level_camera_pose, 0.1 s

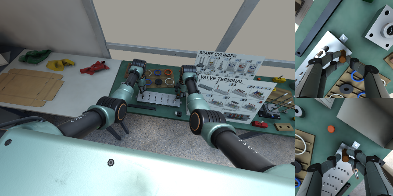R 219 722 449, -1 100 0, 42 0 -91, 12, tips 0 -15 145, 12 15 146, -12 14 147. L -46 721 493, 0 100 0, -52 0 86, 5, tips 0 12 145, 12 -15 146, -12 -6 145. Base. Camera 787, 0 86 50, 100 0 0
R555680362499600500542500409012t500500500i500500500m500500500 L489680373500600500448500586005t500500500i500500500m500500500 B500500500

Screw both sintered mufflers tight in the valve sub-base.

R555680362500600500542500409017t500498500i500503500m500502500 L489680373500600500493500600003t500501500i500501500m500496501
